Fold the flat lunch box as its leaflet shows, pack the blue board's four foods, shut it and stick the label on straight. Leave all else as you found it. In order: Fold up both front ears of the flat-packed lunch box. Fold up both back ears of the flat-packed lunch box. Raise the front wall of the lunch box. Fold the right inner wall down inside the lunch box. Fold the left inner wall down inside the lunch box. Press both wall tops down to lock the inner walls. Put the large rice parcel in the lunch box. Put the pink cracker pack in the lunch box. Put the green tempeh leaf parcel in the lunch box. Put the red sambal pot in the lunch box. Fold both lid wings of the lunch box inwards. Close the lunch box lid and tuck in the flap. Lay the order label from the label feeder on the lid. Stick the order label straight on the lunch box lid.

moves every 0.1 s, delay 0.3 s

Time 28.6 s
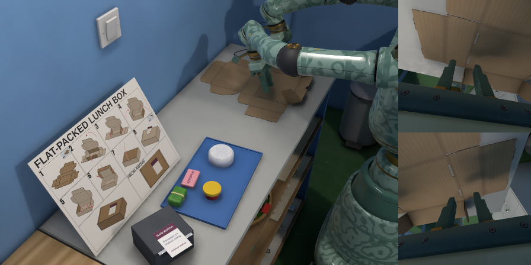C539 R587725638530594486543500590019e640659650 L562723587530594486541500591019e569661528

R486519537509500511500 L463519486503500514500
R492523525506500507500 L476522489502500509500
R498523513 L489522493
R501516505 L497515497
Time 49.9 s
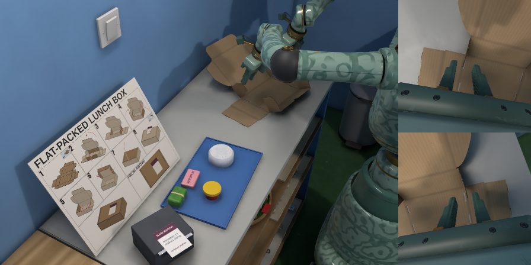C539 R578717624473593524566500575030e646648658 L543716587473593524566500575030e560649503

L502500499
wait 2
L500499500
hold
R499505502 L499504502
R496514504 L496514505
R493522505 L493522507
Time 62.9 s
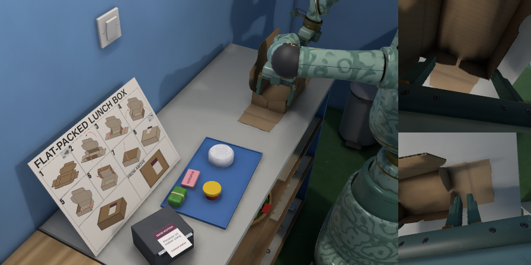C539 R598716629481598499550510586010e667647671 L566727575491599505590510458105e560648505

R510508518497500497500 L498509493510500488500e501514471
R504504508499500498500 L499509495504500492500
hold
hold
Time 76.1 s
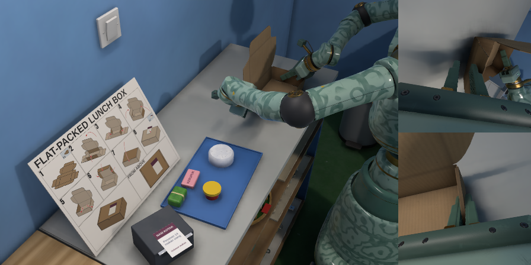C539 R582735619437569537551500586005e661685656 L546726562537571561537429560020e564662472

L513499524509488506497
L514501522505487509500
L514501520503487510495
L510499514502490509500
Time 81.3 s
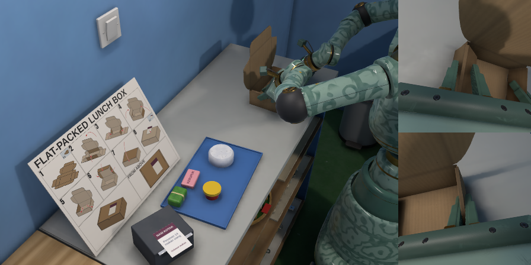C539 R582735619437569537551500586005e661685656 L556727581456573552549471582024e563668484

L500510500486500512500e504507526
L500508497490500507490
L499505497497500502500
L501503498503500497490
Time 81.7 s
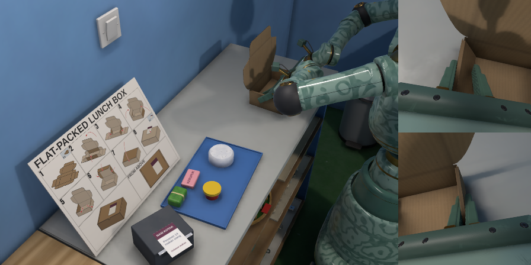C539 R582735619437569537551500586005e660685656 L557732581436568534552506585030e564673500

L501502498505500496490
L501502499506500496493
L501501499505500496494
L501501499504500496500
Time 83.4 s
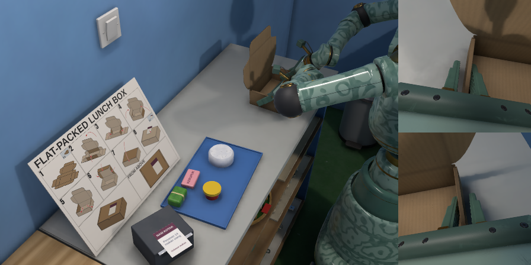C539 R583735621440568541550492586020e660685655 L555733578434568533551508585019e564673496

hold
hold
hold
hold
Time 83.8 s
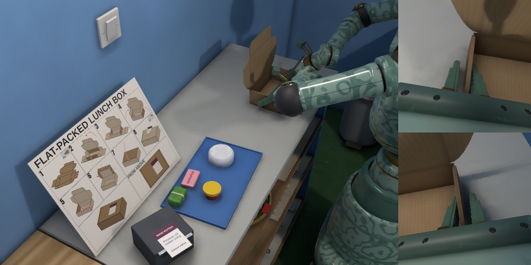C539 R583736621441569541550492586020e660685655 L555734578435568533552508585019e564673497

hold
hold
hold
hold
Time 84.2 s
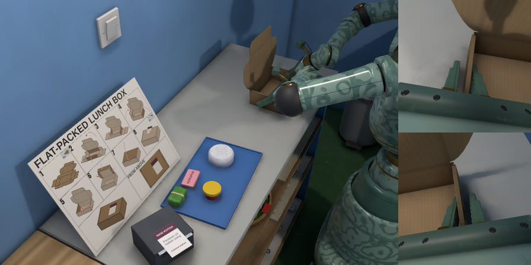C539 R583736621441570541550492586019e660685655 L555735578435569533552508585019e564673497

hold
hold
hold
hold
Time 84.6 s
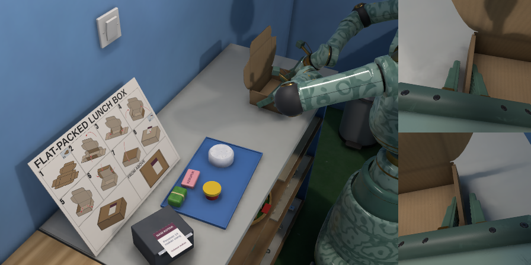C539 R583736621441570541551492586019e660685655 L555735578435569533552508585019e564673497

hold
hold
hold
hold
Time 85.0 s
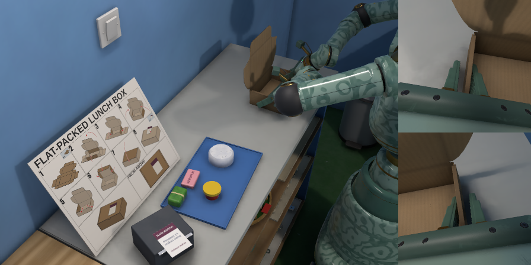C539 R583736621441570541551492586019e660685655 L555735578435569533552508585019e564673497

hold
hold
hold
hold
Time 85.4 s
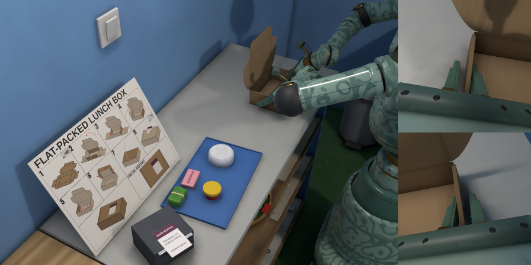C539 R583736621441570541551492586019e660685655 L555735578435569533552508585019e564673497

hold
hold
hold
hold
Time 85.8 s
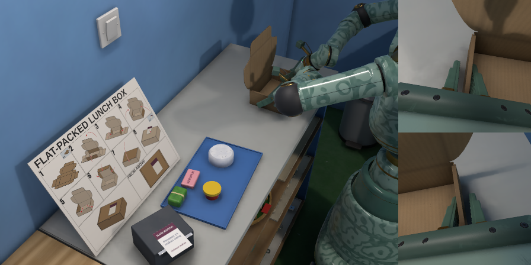C539 R583736621441570541551492586019e660685655 L555735578435569533552508585019e564673497

hold
hold
hold
hold
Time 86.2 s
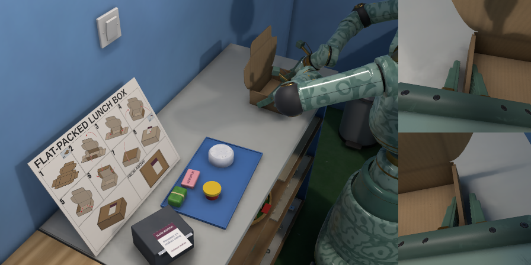C539 R583737621441570541551492586020e660685655 L555735578435569533552508585019e564673497

hold
hold
hold
hold
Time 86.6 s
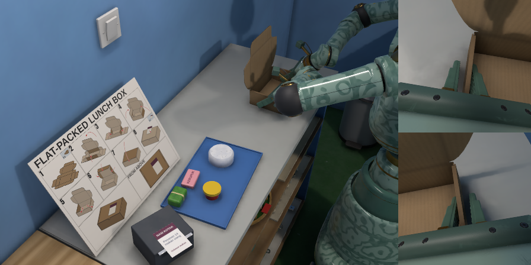C539 R583737621441570541551492586020e660685655 L555735578435569533552508585019e564673497

hold
hold
hold
hold
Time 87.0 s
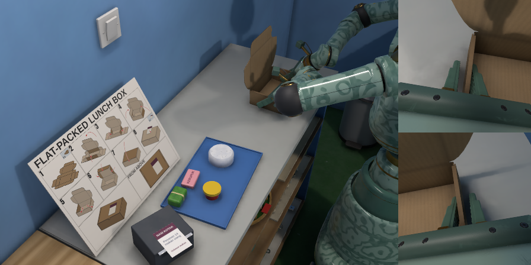C539 R583737621441570541551492586020e660685655 L555735578435569533552508585019e564673497

hold
hold
R500508502 L498505499
L498507499
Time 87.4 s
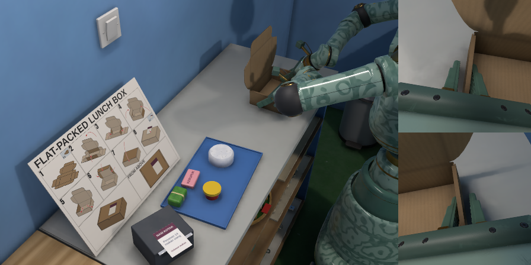C539 R583737621441570541551492586020e660685655 L555735578435569533552508585019e564673497

R500509502 L498508498
hold
hold
hold
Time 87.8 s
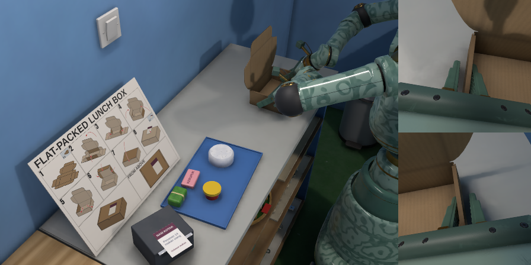C539 R583737621441570541550492586019e660685655 L555735578435569533552508585019e564673497

hold
R498503499498500504500e501500502 L500500502504499500500
R497495495495500506500 L503490504508499498500
R504480492496500506500 L514471497507500498500e497492489
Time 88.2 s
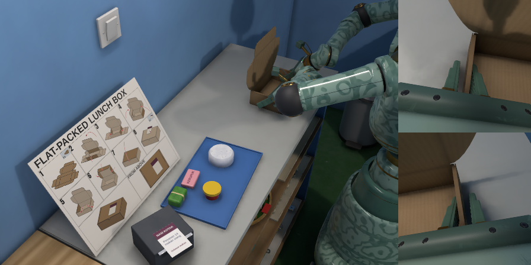C539 R583737621441570541550492586019e660685655 L555735578436569533552508585019e564673497

R513465490 L524455486503500500515e495485487
R519459490 L518457476500500499500e495481480
R520462493500500500500 L501469469498500497540e496478469
R521470502494499494500 L478485461496499494529e499475453
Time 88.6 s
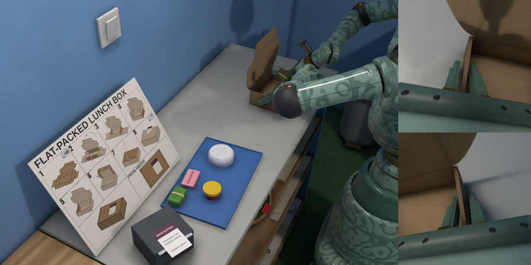C539 R583734619439570536551500586019e660684657 L557730578438569537552501586019e563672494

R523478511488498488500 L465496454495499491515e505476443
R526485518483498484500 L462500450494500489500e511476440
R527488522481497482500 L464501446492500488510
R527489523480497482500 L466501445492500487500
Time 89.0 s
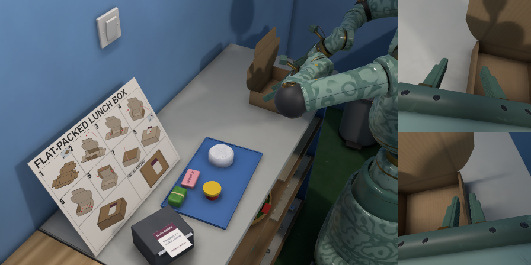C539 R592718617440572533550502587019e663680660 L559717565441573535552500586063e562663481

R528490524480497481500 L467501443492500487510
R528490523480497481500 L467500443492500487500
R526489522480497482500 L467501443492500487510
R521490519483498485500 L467501443492500487500
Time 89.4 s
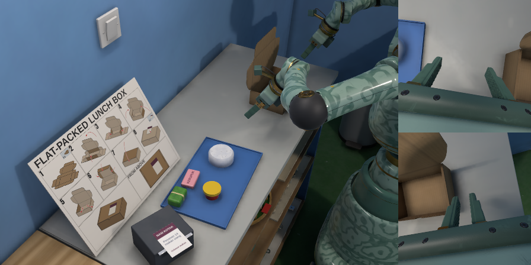C539 R604713627462592508548513587019e681666672 L542717541456586526552500586093e570653453

R515493514487498489500 L469501445492500487505
R509496507493499493500 L475500454493500490500
L482500467495500493500
L490500483496500496500
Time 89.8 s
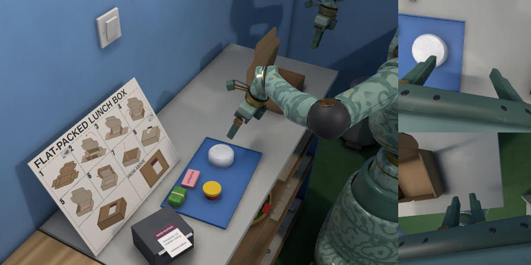C539 R613709635482597485549522585019e688661675 L529717520471594518552499586103e575650446

hold
L500500500
hold
hold
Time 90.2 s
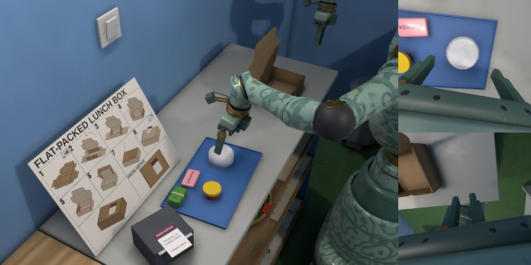C539 R615708636488597479549524584019e689660675 L521718505483598511552500586108e576650444

hold
R501500500
R502499500
hold
hold
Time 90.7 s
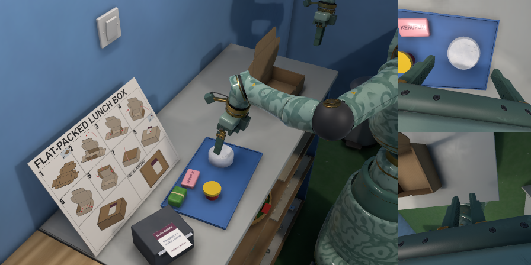C539 R615708636488597479549524584019e689660675 L521718505483598510552500586108e576650445

hold
L497512501
L493525502501500500500e494504508
L492532502
L492530502
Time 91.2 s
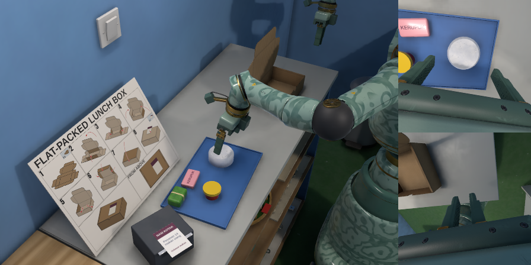C539 R615708636488597479549524584019e690660675 L521718505482598510552500586108e576650445

L495524502
L497517502
L499508501
L500503500
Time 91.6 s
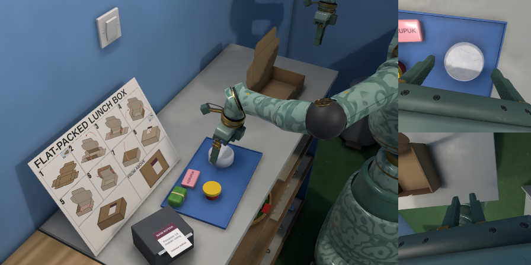C539 R615708636488597479549524584019e689660675 L518731506483598511552499586108e573653450

hold
L501499500500500501468
hold
hold
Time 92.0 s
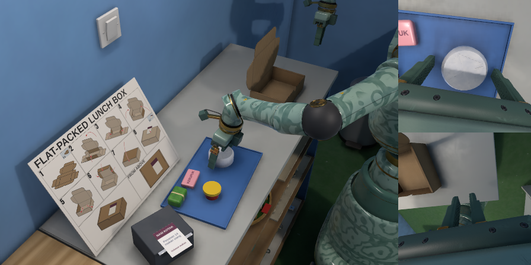C539 R615708636488597479549524584019e689660675 L517734507483598511552500586108e572654450

hold
L500500500500500500497
hold
hold
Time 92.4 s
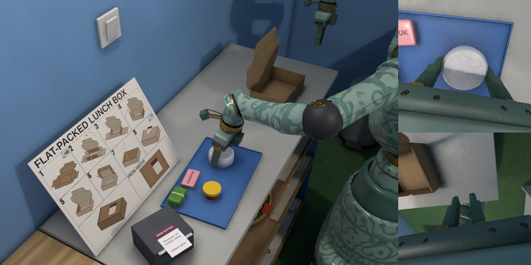C539 R615708636488597479549524584019e689660675 L517734507482598511552500586078e572654450

hold
L500477500
L502456502
L508453512
L515465523
L522481536
L528492545
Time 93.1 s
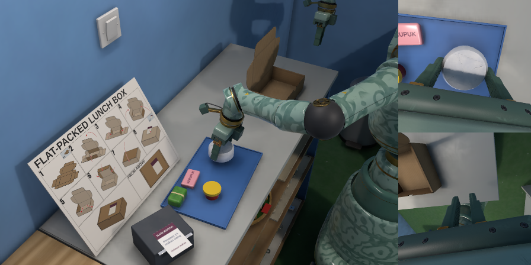C539 R615708636488597479549524584019e689660675 L517725507482598511552500586078e573652448

L532498549e485496525
L533498550e484495530
L532497549
L532498549
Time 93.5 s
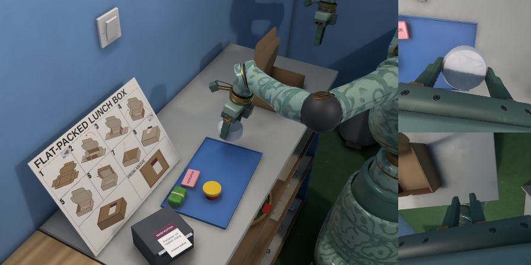C539 R615708636488597479549524584019e689660675 L526716520482598511552500586078e570649452

L532498549
L532498549
L531499550
L529500551
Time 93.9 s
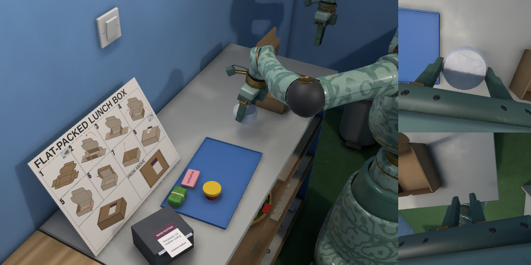C539 R615708636488597479549524584019e689660675 L539716541482598511552500586078e564648466

L526501552
L525501553
L524501553
L523502552
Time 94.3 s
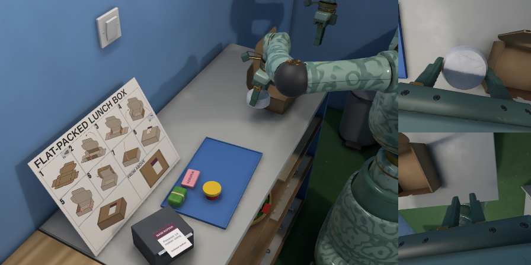C539 R615708636488597479549524584019e689660675 L553716565482598510552500586078e559647492

L520502543
L514501530
L507499515
L502499505
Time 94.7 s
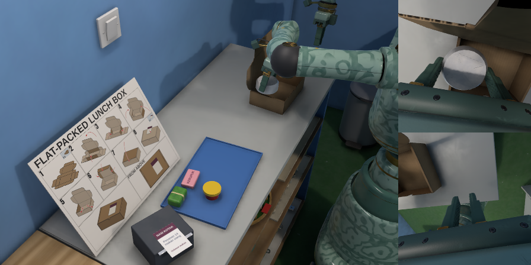C539 R615708636488597479549524584019e689660675 L562717585482598510552500586078e561648509

hold
hold
L499509499500499501500
L498519499
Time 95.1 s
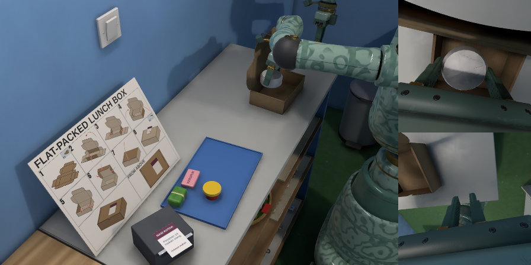C539 R615708636488597479549524584019e689660675 L565717593482598511552500586078e563649517

R500500499 L498524499500498500500
L499523500
L499522500
L499522500
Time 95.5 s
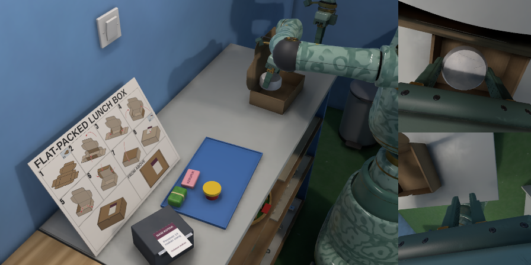C539 R615708636488597479549524584019e689660675 L565721593482598510551500586078e563651518

L499518500
L500513500501500500508
L500507500
hold
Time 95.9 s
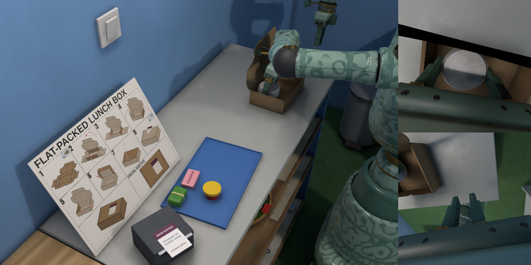C539 R615708636488597479549524584019e689660675 L564731593482598510550500587078e564658519

hold
hold
hold
L504475496e496480498
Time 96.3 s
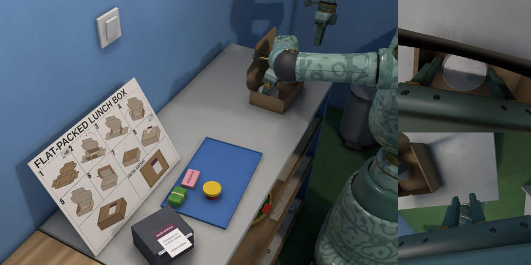C539 R615708636488597479549524584019e689660675 L564735593482598511550500587086e565660519

L507453492
L503450482500499501500
L497465471499499500503
L486482458499498500500
L478494448
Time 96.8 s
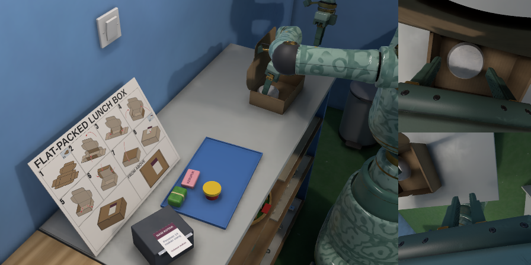C539 R615708636488597479549524584019e689660675 L566721590481598511549499587086e562650515

L475500443500498499500
L475500442500498499503
L472501444499497500500
L469501447499497500500
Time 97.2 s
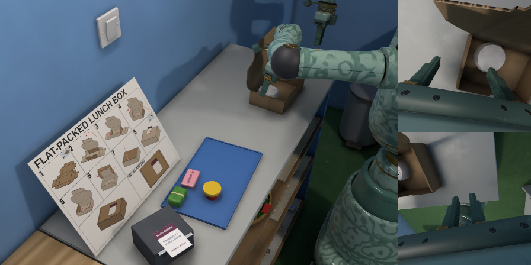C539 R615708636488597479549524584019e689660675 L558717570481598511547499588089e559646494

L466501448499497500500
L464500449499497500500
L463500449499497500500
L463500451500497500503
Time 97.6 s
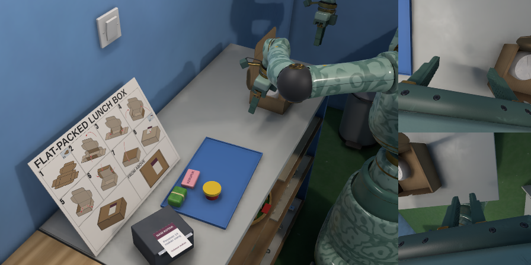C539 R615708636488597479549524584019e689660675 L545717548481598510544499590092e562647472

L463500451500496500500
L463500450500496500500
L463500450499497500500
L463500451499497501500
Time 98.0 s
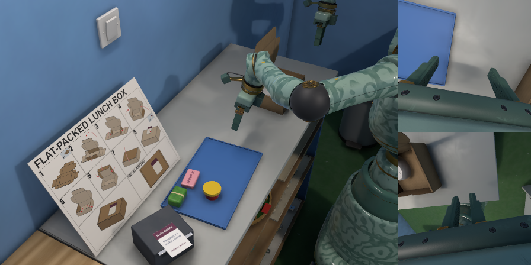C539 R615708636488597479549524584019e689660675 L530717527481598509540499592095e568648457

L463500451500497501500
L463501450500496500503
L464500451
L465500453499497501500e500499500
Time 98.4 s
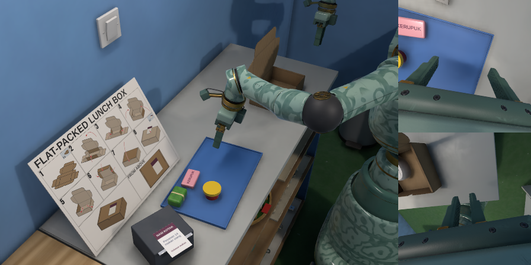C539 R615708636488597479549524584019e689660675 L516718509480598508537500593095e572649451

L471499461500497501500
L478499472
L489500485
L496500495499499501500
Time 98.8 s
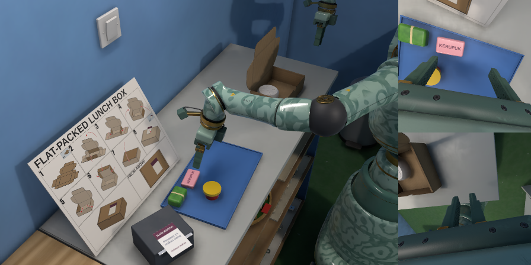C539 R615708636488597479549524584019e689660675 L501718488480598507532499595098e573650448

hold
hold
hold
hold
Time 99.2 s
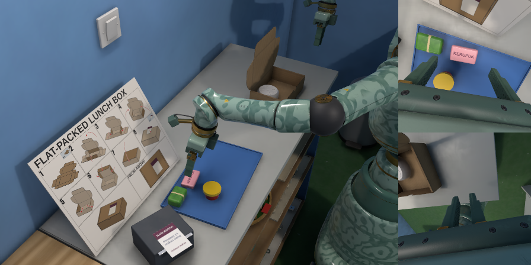C539 R615708636488597479549524584019e689660675 L497718483480598507531500595098e573650449

L499509500500499500490
L498519501500498499482
L496525501
L496525500500498500500
L497524500
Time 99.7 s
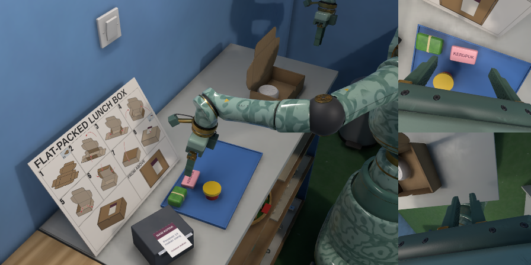C539 R615708636488597479549524584019e689660675 L497719483479598507530500595096e572650450

L497523501
L496519502
L497513501
L499507500
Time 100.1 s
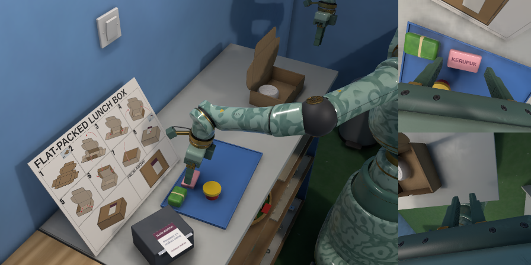C539 R615708636488597479549524584019e689660675 L495731483480598506528500596080e569656455

hold
hold
L501499500500500500486
hold
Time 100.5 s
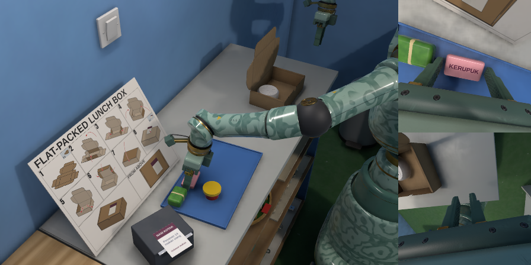C539 R615708636488597479549524584019e689660675 L493736484480598506528500596080e569658457

hold
hold
hold
L500499500500500500495
